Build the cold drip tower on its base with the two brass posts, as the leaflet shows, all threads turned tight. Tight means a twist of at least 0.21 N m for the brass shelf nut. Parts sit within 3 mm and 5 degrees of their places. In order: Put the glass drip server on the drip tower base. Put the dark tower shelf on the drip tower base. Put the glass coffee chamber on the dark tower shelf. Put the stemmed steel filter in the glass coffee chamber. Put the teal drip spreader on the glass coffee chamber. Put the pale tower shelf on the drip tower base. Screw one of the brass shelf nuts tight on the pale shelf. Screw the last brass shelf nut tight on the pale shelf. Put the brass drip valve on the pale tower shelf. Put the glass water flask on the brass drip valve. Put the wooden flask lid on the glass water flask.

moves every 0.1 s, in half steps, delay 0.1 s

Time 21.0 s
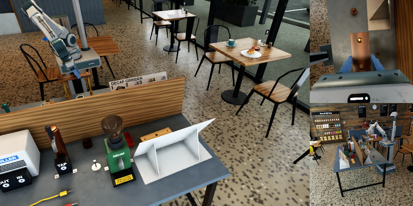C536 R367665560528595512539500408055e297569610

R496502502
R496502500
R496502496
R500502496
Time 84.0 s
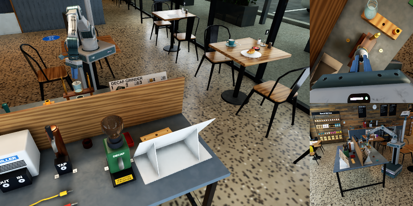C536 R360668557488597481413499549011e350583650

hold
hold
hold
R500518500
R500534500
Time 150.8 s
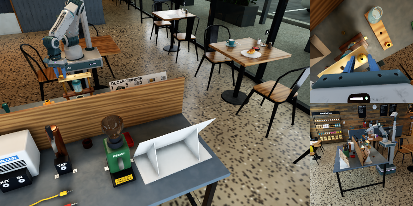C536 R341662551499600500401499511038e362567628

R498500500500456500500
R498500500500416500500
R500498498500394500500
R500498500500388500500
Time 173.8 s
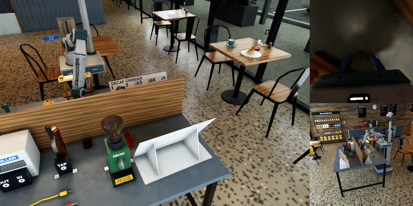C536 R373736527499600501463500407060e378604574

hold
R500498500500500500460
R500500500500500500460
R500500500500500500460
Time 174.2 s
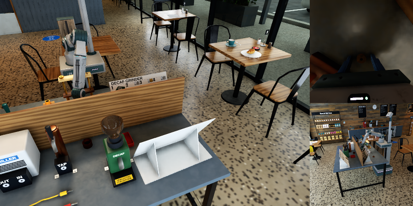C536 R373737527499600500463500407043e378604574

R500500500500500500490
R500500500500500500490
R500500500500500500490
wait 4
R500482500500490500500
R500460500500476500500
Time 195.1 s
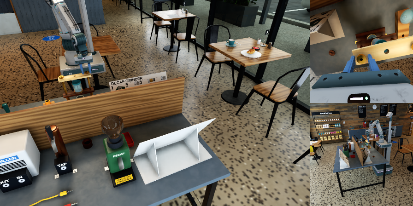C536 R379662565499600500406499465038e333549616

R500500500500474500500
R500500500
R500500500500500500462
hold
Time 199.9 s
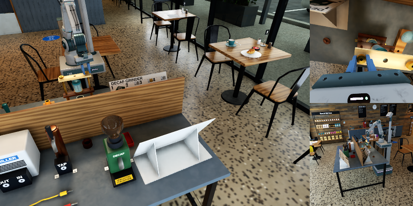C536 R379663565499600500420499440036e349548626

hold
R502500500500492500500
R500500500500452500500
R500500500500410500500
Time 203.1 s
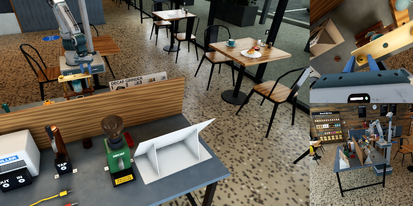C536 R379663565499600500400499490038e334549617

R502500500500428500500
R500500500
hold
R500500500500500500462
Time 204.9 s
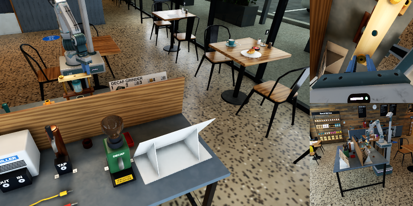C536 R379663565499600500425499567027e337549619

R498500500500618500500
R500500500500618500500
R500500500500618500500
R500500500500618502500
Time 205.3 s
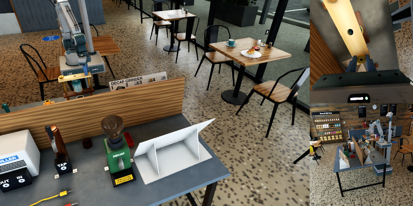C536 R379663565500600500500500600027e340548620

R500500500500618502500
R500500500500618500500
R500500498500618500500
R500500498500618500500
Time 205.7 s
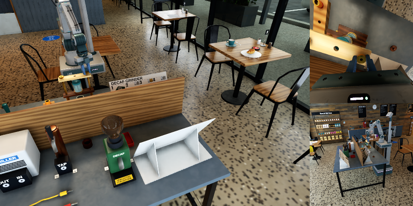C536 R379663565499600500574501567027e342548621

R500502498500618500500
R500502498500618500500
R500502498500618500500
R500502498500618500500
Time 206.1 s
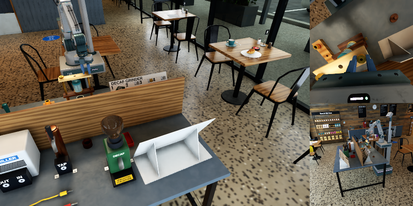C536 R379663565499600500600501490027e344548622

R500502498500618500500
R500502498500618500500
R500502498500618500500
R500502498500618500500
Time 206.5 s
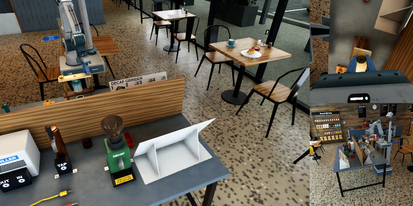C536 R379663565500600500560500420027e346548624

R500502498500618500500
R500502498500618500500
R500502498500618500500
R500502498500618500500
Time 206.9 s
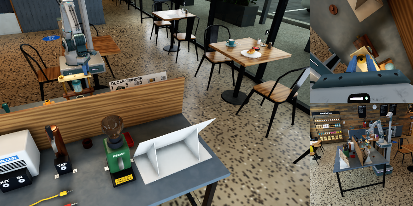C536 R379663565500600500481500402027e348548625

R500502498500610500500
R500502498500570500500e500500498
R500502498500528500500
hold
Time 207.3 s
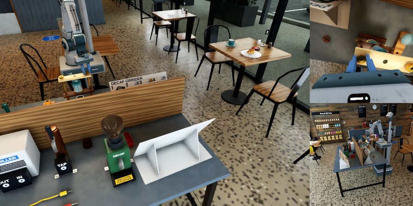C536 R379663565499600500421499438027e349548626

hold
R500500498500500500511
hold
hold
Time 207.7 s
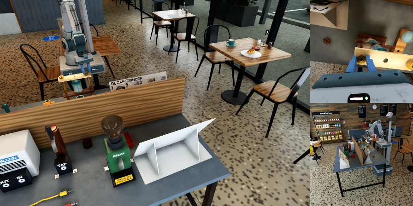C536 R379663565499600500420499441027e349548625

hold
R500500502500492500500
R500500500500462500500
R498500500500430500500
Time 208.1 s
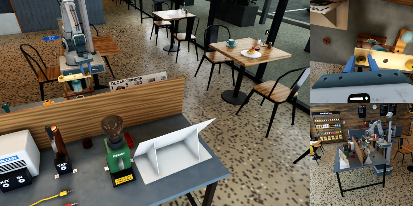C536 R379663565499600500421499439038e349548625

R498500500500412500500
R500500500500408500500
R502500500500408500500
R500500500500408500500
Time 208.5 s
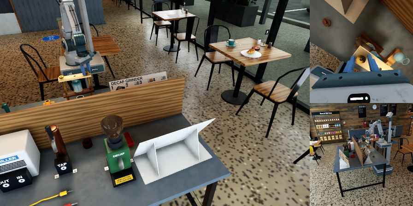C536 R379663565499600500465500406038e347548625

R498500500500406500500
R500500500500412500500
R500500500500444500500
R500500500500478500500
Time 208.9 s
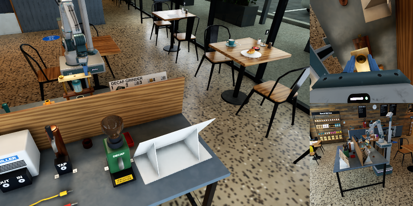C536 R379663565499600500529500404038e346548624

hold
R500500500500500500462
hold
hold
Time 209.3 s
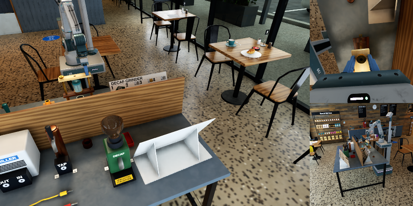C536 R379663565499600500538500408030e346548624

hold
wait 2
R500500500500526500500
R500500500500550500500
R500500500500560500500
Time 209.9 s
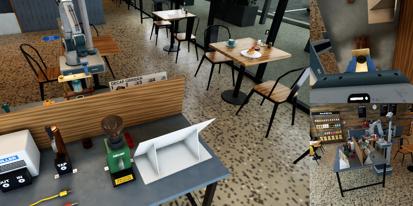C536 R379663565499600500533500405028e346548624

R500500498500560500500
R500500498500560500500
R500500498500556500500
R500500498500536500500
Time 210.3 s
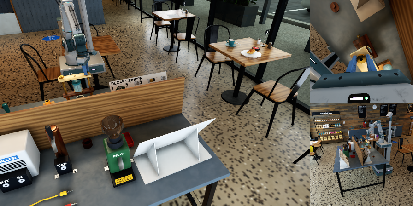C536 R379663565499600500491500400028e347548624

R500500498
R500500498500504500500
hold
R500500498500506500500
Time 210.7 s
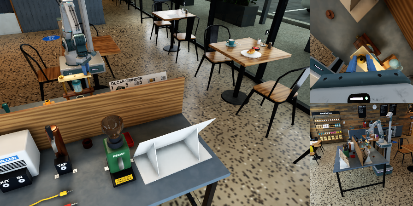C536 R379663565499600500476500403027e347548624

R500500498500520500500
R500500498500532500500
R500500498500526500500
hold
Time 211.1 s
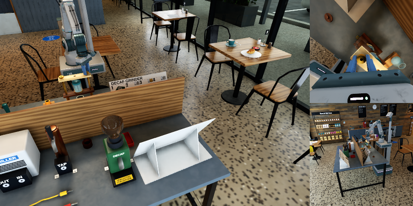C536 R379663565499600500466500406027e348548625

hold
R498500498498504500517
hold
R500500502500502500500
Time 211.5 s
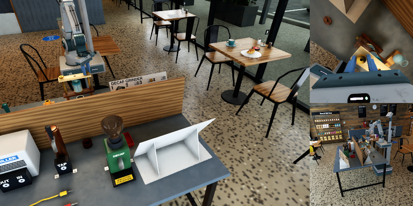C536 R379663565499600500461500408045e348548625

hold
R500500500
hold
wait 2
R500474500
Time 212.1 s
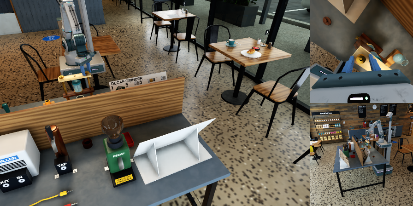C536 R379663565499600500460500408044e348548625

R494450504500502500500
R466454518498508498500
R434478534498514496500
R412498542498514496500
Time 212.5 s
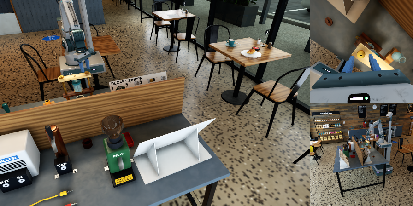C536 R377656566500600499458499409044e343546630

R406510544498512496524
R404522538498512496500
R404530526498514494500
R406540506496516494500
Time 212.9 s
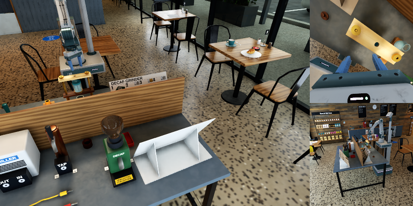C536 R358658575503600497450499413068e333544640

R410550490496516494500
R418560474494516492500
R424564462494516492500
R426564456492516492500
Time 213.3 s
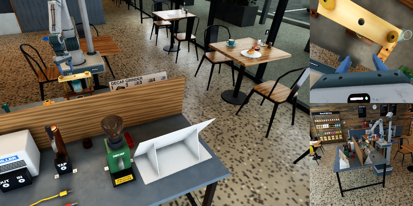C536 R340668574509599494441500420068e332544636

R426564456490518492500
R420560462488520490500
R416556470488522490500
R410550482486524490500
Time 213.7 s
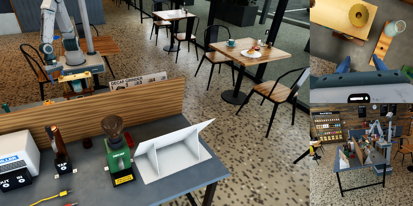C536 R325681565514598487431500428068e332549617

R408546492484528488500
R406544504484530488500
R408546510482530490500
R424562510484526492500
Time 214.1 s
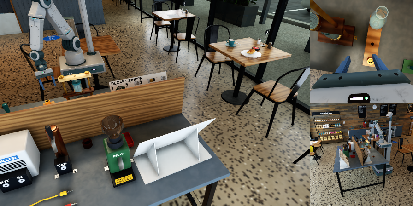C536 R307691563519595474418501443068e316554606

R442578508486522492500
R466582502488514496500
R482572500490508498500
R494542500494504500500
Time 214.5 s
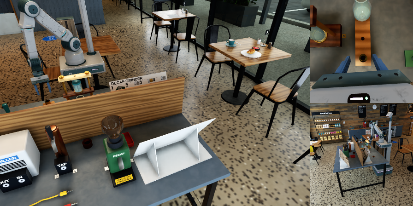C536 R295705564519591462410501456068e298566596

hold
hold
hold
R500500500
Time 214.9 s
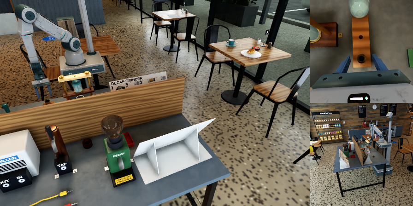C536 R294711564519589460409500458068e296571590

hold
hold
R502522500
R502542500502500500500
R500550500
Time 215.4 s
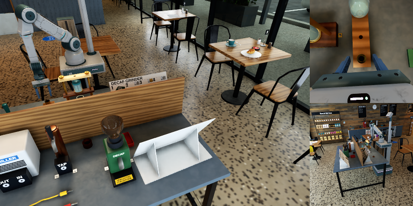C536 R294712564519589459409500458068e296573589

R500542500
R502540502
R500536502
R500524500
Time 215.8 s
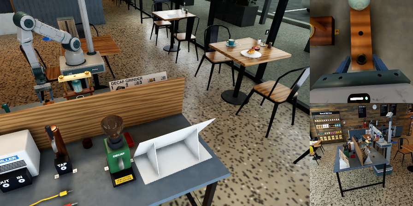C536 R294721565519590460409501458068e294582581

hold
hold
R500500500500500500460
R500500500500500500460
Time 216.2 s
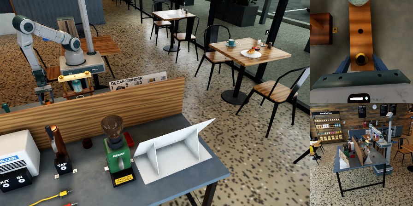C536 R294724565519590460409500458068e293585579

R500500500500500500460
R500498500500500500490
R500498500500500500490
R500500500500500500490
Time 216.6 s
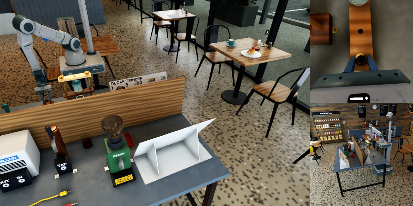C536 R294724564519590460409500458035e293585579

R500500500
hold
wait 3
R500480500e496480518
R500462500
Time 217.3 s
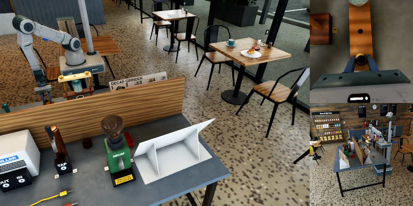C536 R294724564519590460409500458035e293585579

R500450502
R502446500
R502428500500496500500
R504408500500494500500
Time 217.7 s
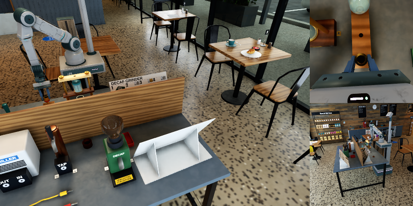C536 R294714564519590460409500457035e295576586

R508394500500494500500
R514392496500492498500
R520392494500492500500
R530394492500494500500
